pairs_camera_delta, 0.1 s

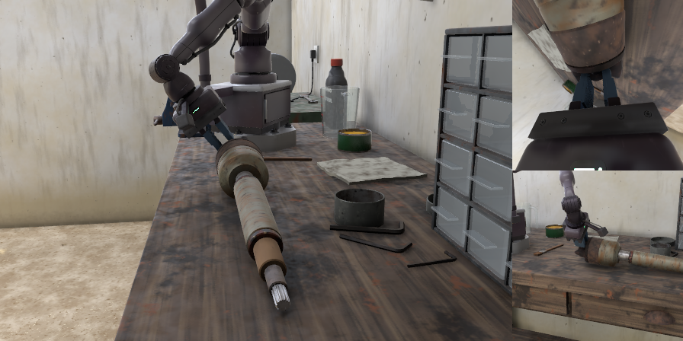R -67 -62 1025, 60 73 32, -79 60 12, 18. Camera 1169, -2 -97 -25

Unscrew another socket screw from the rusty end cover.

position x=+2 y=+2 z=+0
